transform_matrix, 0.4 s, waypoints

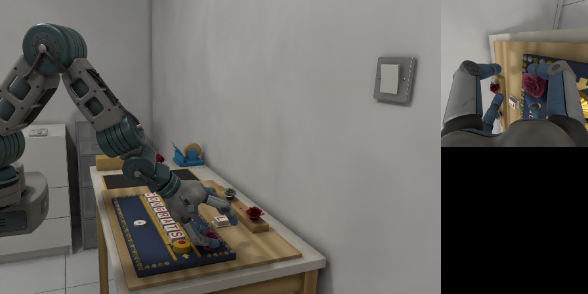R 584 -267 85, 73 2 -68, -50 69 -52, 77, tips 0 -48 158, 48 0 157, 0 48 157, -48 0 158. Camera 271 -1071 484, 35 91 -22, 93 -36 3
matrix: -0.460 -0.501 0.733 0.584 -0.721 0.693 0.021 -0.267 -0.519 -0.519 -0.680 0.085; gripper: 0.077; thumb: 0.000 -0.048 0.158; index: 0.048 0.000 0.157; middle: 0.000 0.048 0.157; ring: -0.048 0.000 0.158

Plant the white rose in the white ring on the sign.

matrix: -0.459 -0.502 0.733 0.587 -0.721 0.692 0.022 -0.266 -0.518 -0.519 -0.680 0.089; gripper: 0.088; thumb: 0.000 -0.053 0.158; index: 0.054 0.000 0.157; middle: 0.000 0.054 0.158; ring: -0.054 0.000 0.158
